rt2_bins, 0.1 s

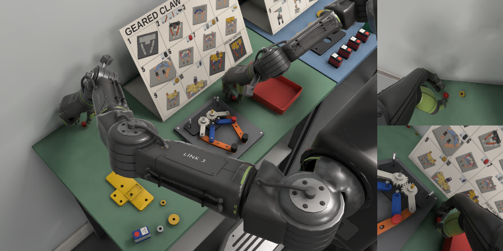R 437 -122 14, -5 -3 -100, 98 18 -5, 6, tips 14 34 124, 23 54 125, 6 55 125, -10 43 56, -22 42 51. L 686 270 30, 0 0 -100, -77 -64 0, 22, tips 15 -28 124, 23 -65 125, 6 -65 125, -10 -40 66, -21 -40 60. Base. Camera 16 492 915, 40 -40 -82, -70 -71 0

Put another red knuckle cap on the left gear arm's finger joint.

0 128 128 129 128 128 128 226 128 126 128 128 130 128 128 130 128 128 128 128 128 128 128 128 128 125 128 128 128 195 128 128 128 128 128 128 128 128 128 128 128 128 128 128 128 128 128 128
